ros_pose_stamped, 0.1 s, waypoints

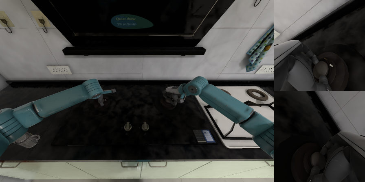R 594 -201 35, 0 -1 -100, 87 50 -1, 20, tips 17 22 107, 17 70 107, 6 45 63. L 590 228 36, 0 0 -100, -87 -50 0, 21, tips 17 -22 107, 17 -70 107, 6 -45 63. Base. Head 0 43. Camera 170 0 518, 73 0 -68, 0 -100 0
right_pose: {position: {x: 0.5939, y: -0.2013, z: 0.0355}, orientation: {x: -0.500, y: -0.866, z: 0.003, w: 0.000}}
right_gripper: {position: 0.0205}
right_thumb: {thumb_x: 0.0171, thumb_y: 0.0220, thumb_z: 0.1066}
right_index: {index_x: 0.0171, index_y: 0.0703, index_z: 0.1069}
right_middle: {middle_x: 0.0062, middle_y: 0.0447, middle_z: 0.0629}
left_pose: {position: {x: 0.5897, y: 0.2283, z: 0.0358}, orientation: {x: -0.865, y: 0.502, z: 0.001, w: 0.000}}
left_gripper: {position: 0.0205}
left_thumb: {thumb_x: 0.0166, thumb_y: -0.0220, thumb_z: 0.1068}
left_index: {index_x: 0.0169, index_y: -0.0700, index_z: 0.1073}
left_middle: {middle_x: 0.0061, middle_y: -0.0449, middle_z: 0.0631}
base: {forward: 0.0000, left: 0.0000, turn_left: 0.000}
head: {pan: 0.001, tilt: 0.751}

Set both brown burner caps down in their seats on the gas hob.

right_pose: {position: {x: 0.5939, y: -0.2019, z: 0.0338}, orientation: {x: -0.498, y: -0.867, z: 0.005, w: 0.001}}
right_gripper: {position: 0.0232}
right_thumb: {thumb_x: 0.0171, thumb_y: 0.0194, thumb_z: 0.1066}
right_index: {index_x: 0.0171, index_y: 0.0713, index_z: 0.1069}
right_middle: {middle_x: 0.0062, middle_y: 0.0448, middle_z: 0.0629}
left_pose: {position: {x: 0.5891, y: 0.2282, z: 0.0330}, orientation: {x: -0.865, y: 0.502, z: 0.004, w: -0.001}}
left_gripper: {position: 0.0232}
left_thumb: {thumb_x: 0.0166, thumb_y: -0.0194, thumb_z: 0.1068}
left_index: {index_x: 0.0171, index_y: -0.0700, index_z: 0.1074}
left_middle: {middle_x: 0.0061, middle_y: -0.0449, middle_z: 0.0625}
base: {forward: 0.0001, left: 0.0007, turn_left: 0.000}
head: {pan: 0.010, tilt: 0.747}
